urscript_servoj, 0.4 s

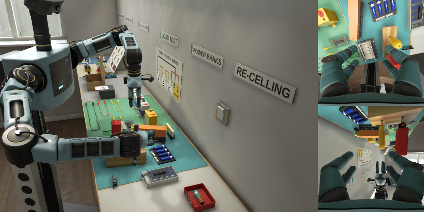R joints 49 60 -56 86 -43 70 5, 494 -181 240, 0 91 -41, -100 0 0, 72, tips 19 -44 131, 19 44 131, -19 44 131, -19 -44 131. L joints 113 26 -106 103 -72 83 -9, 434 60 283, 1 4 -100, 14 -99 -4, 56, tips 19 36 131, 19 -36 131, -19 -36 131, -19 36 131. Torso joints 815. Base. Camera 626 -1009 762, -6 90 -42, 100 8 3
servoj([0.8636, 1.0542, -0.9830, 1.5013, -0.7493, 1.2166, 0.0790]) # right
rq_move(90) # right
set_thumb([0.019, -0.044, 0.131]) # right
set_index([0.019, 0.044, 0.131]) # right
set_middle([-0.019, 0.044, 0.131]) # right
set_ring([-0.019, -0.044, 0.131]) # right
servoj([1.9710, 0.4475, -1.8480, 1.7908, -1.2644, 1.4425, -0.1638]) # left
rq_move(127) # left
set_thumb([0.019, 0.036, 0.131]) # left
set_index([0.019, -0.036, 0.131]) # left
set_middle([-0.019, -0.036, 0.131]) # left
set_ring([-0.019, 0.036, 0.131]) # left
set_torso([0.815])
set_base([0.000, 0.000, 0.0000])

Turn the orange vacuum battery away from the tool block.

servoj([0.8654, 1.0551, -0.9822, 1.5016, -0.7487, 1.2186, 0.0809]) # right
set_ring([-0.019, -0.043, 0.131]) # right
servoj([1.8828, 0.5682, -1.9717, 1.6989, -1.3863, 1.3927, -0.4872]) # left
rq_move(126) # left
set_middle([-0.019, -0.037, 0.130]) # left
set_torso([0.814])
set_base([0.000, 0.000, -0.0002])
